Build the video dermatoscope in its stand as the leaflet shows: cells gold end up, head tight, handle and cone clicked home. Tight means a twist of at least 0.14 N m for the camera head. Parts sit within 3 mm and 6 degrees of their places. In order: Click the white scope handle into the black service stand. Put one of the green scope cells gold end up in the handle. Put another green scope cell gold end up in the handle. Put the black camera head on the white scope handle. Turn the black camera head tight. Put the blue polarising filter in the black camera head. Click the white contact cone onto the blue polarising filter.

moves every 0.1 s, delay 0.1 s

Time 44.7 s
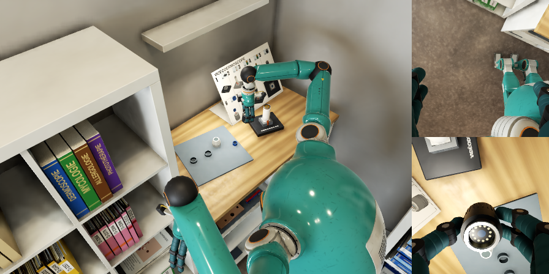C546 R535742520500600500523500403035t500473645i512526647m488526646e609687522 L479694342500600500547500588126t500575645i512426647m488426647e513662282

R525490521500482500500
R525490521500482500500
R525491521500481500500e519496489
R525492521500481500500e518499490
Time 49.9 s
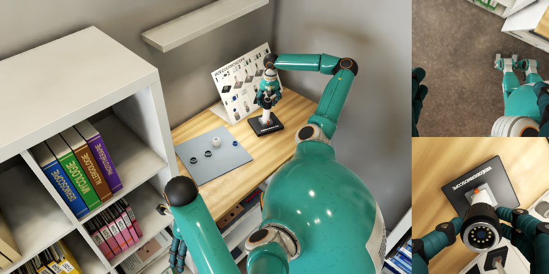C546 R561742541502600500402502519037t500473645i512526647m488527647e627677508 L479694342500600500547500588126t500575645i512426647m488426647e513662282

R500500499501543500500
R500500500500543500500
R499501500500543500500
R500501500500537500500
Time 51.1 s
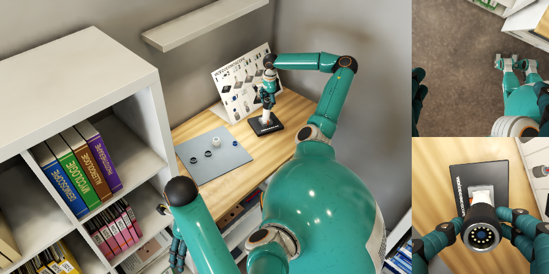C546 R561742541502600499475501597037t500473645i512526647m488527647e625674507 L479694342500600500547500588126t500575645i512426647m488426647e513662282

R500500500500539500500
R499500501501542500500
R499501501501543499500
R500501501500543500500
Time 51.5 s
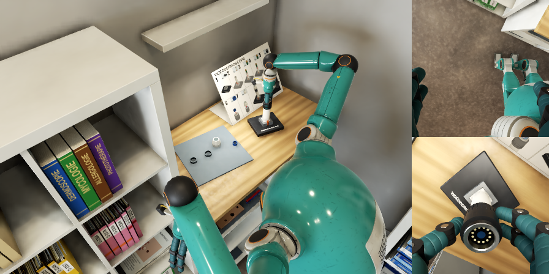C546 R561742541502600500533500594037t500473645i512526647m488527647e625672507 L479694342500600500547500588126t500575645i512426647m488426647e513662282

R500500501500543500500
R500500500500543500500t500502500
R500501501500543500500
R500501501500543499500
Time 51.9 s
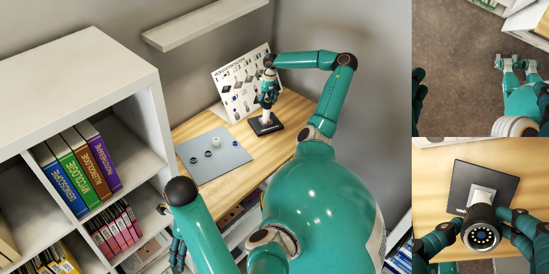C546 R561742542501600499584500554037t500472645i512526647m488527647e623669505 L479694342500600500547500588126t500575645i512426647m488426647e513662282

R500500500501540499500
R500500500501534500500
R500500500500524500500
R500500500500512500500
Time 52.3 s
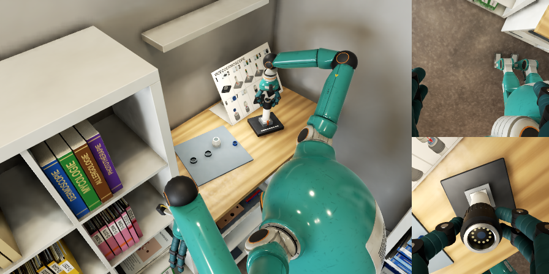C546 R561742542501600499600499501037t500472645i512526647m488527647e622666504 L479694342500600500547500588126t500575645i512426647m488426647e513662282

R500501500500503500500
hold
R500500500
Rt500501500i500499500m500499500
R500501500500498500500t500501500i500499500
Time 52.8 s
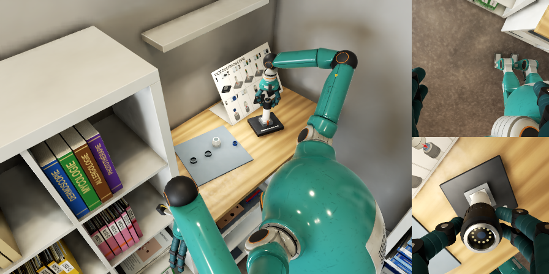C546 R561742542501600499600499495037t500472645i512526647m488527647e621666504 L479694342500600500547500588126t500575645i512426647m488426647e513662282

R500501500500494500500t500499500i500501500m500501500
R500501500500486500500t500497500i500503500m500503500
R500501500500475500500t500496500i500504500m500504500
R500500500500462500500t500496500i500504500m500504500
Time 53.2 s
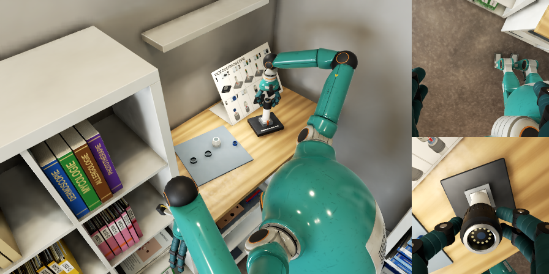C546 R561742542501600499599499512041t500470645i512528647m488528647e622666504 L479694342500600500547500588126t500575645i512426647m488426647e513662282

R500500500500453501500t500498500i500503500m500503500
R500500500499449501500
R500500500499449500500
R500500500500449500500
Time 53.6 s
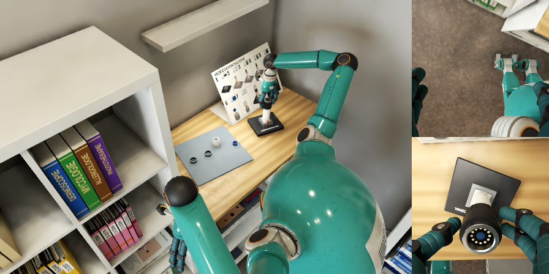C546 R561742542501600499567500574046t500468645i512531647m488532647e623669505 L479694342500600500547500588126t500575645i512426647m488426647e513662282

R500500500500449501500
R500500500500449501500
R500501500500449500500m500500499
R500501500500448500500
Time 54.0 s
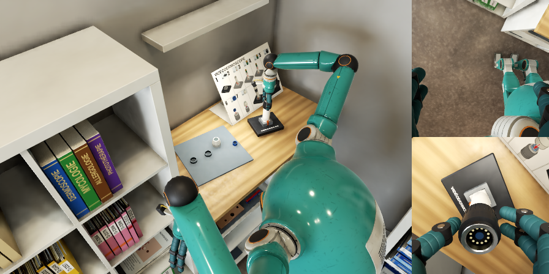C546 R561742542501600500496500600047t500468645i512531647m488532647e625672506 L479694342500600500547500588126t500575645i512426647m488426647e513662282

R500501500500448501500e504507503
R500500500500449501500
R501500500500449500500
R501500500500449500500
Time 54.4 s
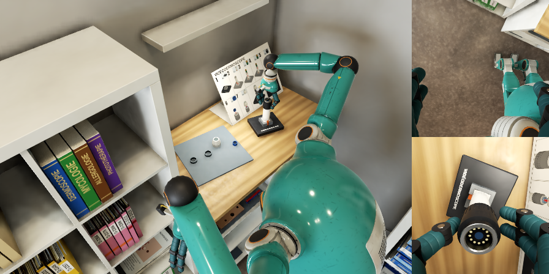C546 R561743542501600500426500567046t500468645i512531647m488532646e626674507 L479694342500600500547500588126t500575645i512426647m488426647e513662282

R500500500500449500500
R500501500500449500500
R500501500500449500500
R500500500500449500500
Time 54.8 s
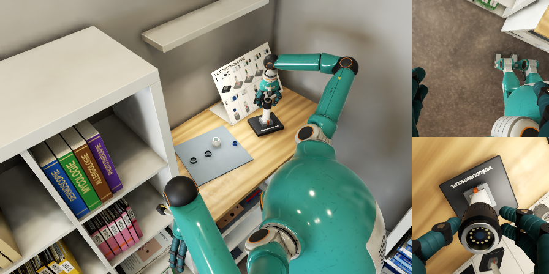C546 R561743542500600500400500495046t500468645i512531647m488532646e627675508 L479694342500600500547500588126t500575645i512426647m488426647e513662282

R500500499500449501500e502506502
R500500499500449501500
R500501500500448500500
R500501500500448500500
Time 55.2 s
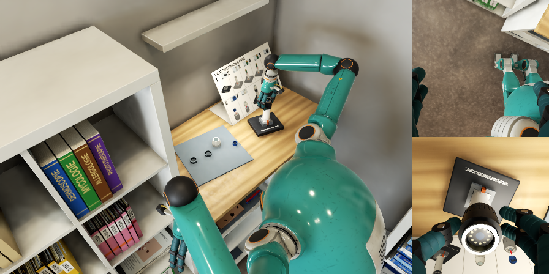C546 R561743541500600500433500426046t500468645i512531647m488532646e628677508 L479694342500600500547500588126t500575645i512426647m488426647e513662282

R500500500500449500500
R500500500501449500500
R500500500501449500500
R500500500500449500500
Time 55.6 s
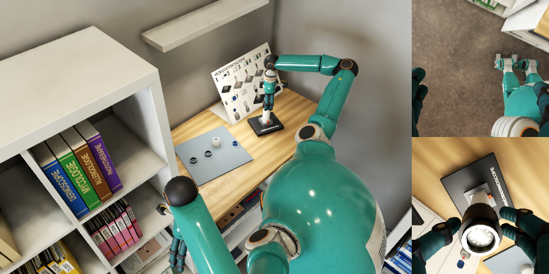C546 R561743542500600500505500400046t500468645i512531647m488532646e628678509 L479694342500600500547500588126t500575645i512426647m488426647e513662282

R500501500500453500500e502505501
R500501500500463501500
R500500500500475500500
R501499500500488500500
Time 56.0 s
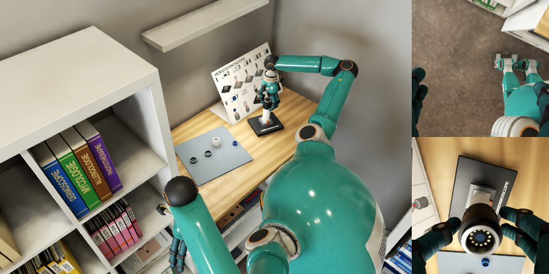C546 R561744541500600500563500423046t500468645i512531647m488532646e628680509 L479694342500600500547500588126t500575645i512426647m488426647e513662282

hold
R500500500
hold
Rt500505500i500495500m500495500
hold
Rt500505500i500495500
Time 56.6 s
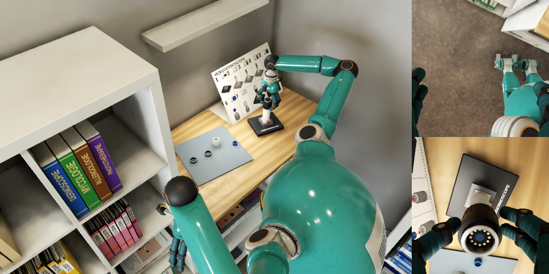C546 R561743541500600500568500427045t500468645i512531647m488531646e628680509 L479694342500600500547500588126t500575645i512426647m488426647e513662282

Rt500499500i500494500m500496500
Rt500499500i500495500m500496500
Ri500499500m500496501
Rm500496501
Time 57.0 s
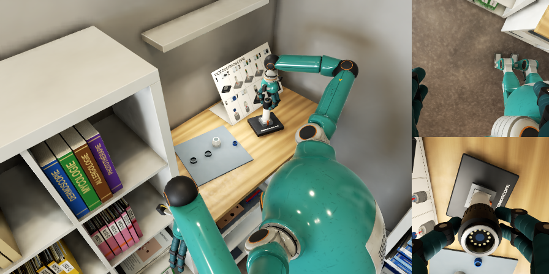C546 R561743541500600500568500427038t500470646i512525647m488525646e628680509 L479694342500600500547500588126t500575645i512426647m488426647e513662282

Rt500502500i500497499m500499500
Rt500503499
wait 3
R500500500500504500500
R500500500500514500500
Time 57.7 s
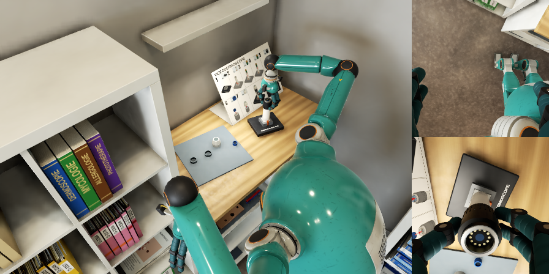C546 R561743541500600500567500426037t500471645i512525647m488525647e628680509 L479694342500600500547500588126t500575645i512426647m488426647e513662282

R500500500500525500500
R500500500500536500500
R500500500500542500500
R499500500500544500500
